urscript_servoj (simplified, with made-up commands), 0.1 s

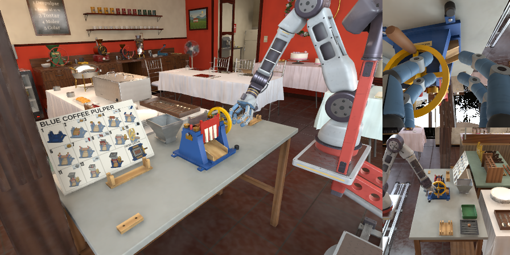R joints -1 21 133 69 46 132, 703 172 144, 6 67 -74, -99 15 5, 36, tips 18 -26 146, 18 26 146, -18 25 146, -18 -25 146. Torso joints 369. Base. Camera 108 1061 550, 67 -64 -38, -70 -71 -3
servoj([-0.0091, 0.3686, 2.3189, 1.1994, 0.8059, 2.2979])
rq_move(182)
set_thumb([0.018, -0.026, 0.146])
set_index([0.018, 0.026, 0.146])
set_middle([-0.018, 0.025, 0.146])
set_ring([-0.018, -0.025, 0.146])
set_torso([0.369])
set_base([0.000, 0.000, 0.0000])

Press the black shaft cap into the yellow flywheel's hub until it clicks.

servoj([-0.1462, 0.3827, 2.3685, 1.1793, 0.5265, 2.4399])
rq_move(180)
set_thumb([0.018, -0.027, 0.147])
set_index([0.018, 0.027, 0.146])
set_middle([-0.018, 0.027, 0.146])
set_ring([-0.018, -0.027, 0.147])
set_base([0.000, 0.000, -0.0003])
